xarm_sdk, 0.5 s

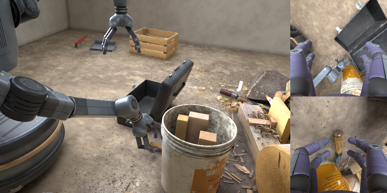R 666 286 54, 44 30 -85, 18 89 41, 55, tips 22 -37 176, 22 37 176, -22 37 176, -22 -37 176. L 405 496 424, 0 0 -100, 83 56 0, 151, tips 22 88 176, 22 -88 176, -22 -88 176, -22 88 176. Camera 871 -640 814, -24 85 -47, 95 30 4
right.set_servo_cartesian([666.0, 286.4, 54.3, 154.2, 19.8, 159.3])
right.set_gripper_position(307)
right.move_thumb(22.1, -36.9, 175.6)
right.move_index(22.1, 37.0, 175.8)
right.move_middle(-22.1, 37.0, 175.8)
right.move_ring(-22.1, -37.0, 175.8)
left.set_servo_cartesian([404.6, 495.9, 423.6, -179.9, -0.2, 123.8])
left.set_gripper_position(850)
left.move_thumb(22.1, 87.6, 175.9)
left.move_index(22.1, -87.7, 175.8)
left.move_middle(-22.1, -87.7, 175.8)
left.move_ring(-22.1, 87.7, 175.8)

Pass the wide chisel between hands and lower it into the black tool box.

right.set_servo_cartesian([675.0, 292.6, 37.5, 154.0, 20.0, 159.2])
right.set_gripper_position(141)
right.move_thumb(22.1, -23.4, 175.5)
right.move_index(22.1, 21.8, 175.3)
right.move_middle(-22.1, 21.8, 175.3)
right.move_ring(-22.1, -21.8, 175.3)
left.set_servo_cartesian([404.6, 495.9, 423.4, -179.9, -0.1, 123.8])
